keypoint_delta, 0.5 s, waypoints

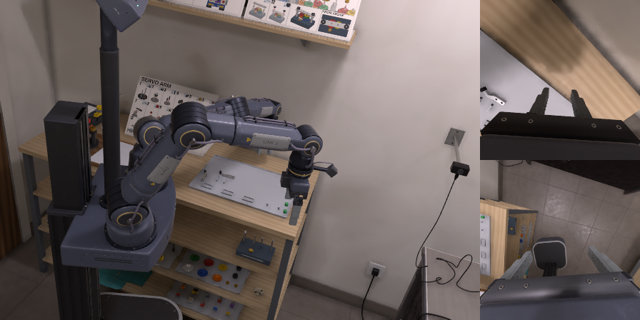R 248 776 1031, 0 100 0, 1 0 -100, 110. L 247 1048 1805, 0 100 0, 96 0 29, 42. Base. Camera 1136, 7 52 85, 99 -13 0

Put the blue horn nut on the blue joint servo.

R500500499500500501500500501 L500500500 B498510456
